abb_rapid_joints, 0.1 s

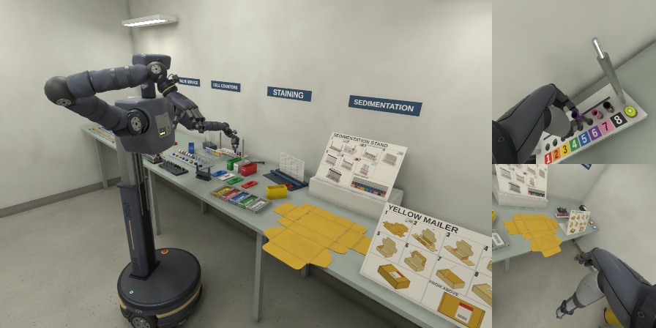R joints 9 120 20 118 109 -69 37, 424 -330 533, 0 0 -100, 100 0 0, 96, tips 15 -12 123, 21 106 124, 4 106 125, -13 107 122, -28 104 102. L joints -20 59 35 49 54 -43 11, 262 851 79, 0 0 -100, -49 -87 0, 4, tips 16 -32 124, 16 -57 126, 7 -45 62, -10 -43 56, -22 -42 51. Torso joints 814. Base. Camera 880 -1252 777, -22 91 -36, 97 25 2
T_ROB_R: MoveAbsJ [9.1,120.1,20.4,118.5,109.2,-68.7,37.4], vmax, fine, tool0;
T_ROB_R: g_MoveTo 96.0;
T_ROB_R: Set_thumb [14.9,-12.0,123.1];
T_ROB_R: Set_index [21.1,105.6,124.2];
T_ROB_R: Set_middle [3.9,106.3,125.3];
T_ROB_R: Set_ring [-12.5,106.7,121.6];
T_ROB_R: Set_little [-28.1,104.4,102.2];
T_ROB_L: MoveAbsJ [-20.0,59.2,35.3,48.8,53.9,-43.4,10.6], vmax, fine, tool0;
T_ROB_L: g_MoveTo 4.5;
T_ROB_L: Set_thumb [15.6,-31.8,124.3];
T_ROB_L: Set_index [16.1,-57.3,125.5];
T_ROB_L: Set_middle [6.6,-45.2,62.5];
T_ROB_L: Set_ring [-10.2,-43.1,55.6];
T_ROB_L: Set_little [-22.1,-42.1,50.9];
Set_torso [814.1];
Set_base [0.0,0.0,0.0];

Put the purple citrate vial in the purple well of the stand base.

T_ROB_L: MoveAbsJ [-20.1,59.1,35.4,48.9,53.8,-43.4,10.7], vmax, fine, tool0;
T_ROB_L: g_MoveTo 0.0;
T_ROB_L: Set_thumb [15.9,-43.8,120.4];
T_ROB_L: Set_index [17.9,-46.0,121.5];
T_ROB_L: Set_middle [6.6,-45.2,62.3];
T_ROB_L: Set_ring [-10.4,-42.5,55.8];
T_ROB_L: Set_little [-21.5,-41.7,51.0];
